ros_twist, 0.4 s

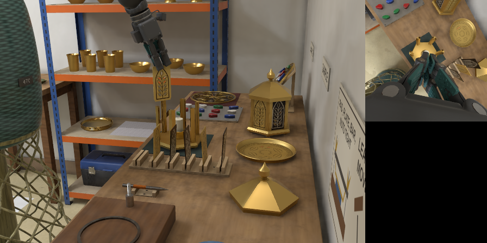R 587 190 284, 26 29 -92, 76 -65 0, 2. Base. Camera 1131 -951 502, -37 88 -31, 93 38 -2

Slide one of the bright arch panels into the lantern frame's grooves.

twist: {linear: {x: 0.002, y: 0.153, z: -0.006}, angular: {x: -0.01, y: -0.01, z: -0.43}}
gripper: {position: 0.000}
cmd_vel: {linear: {x: 0.000, y: 0.000}, angular: {z: 0.000}}
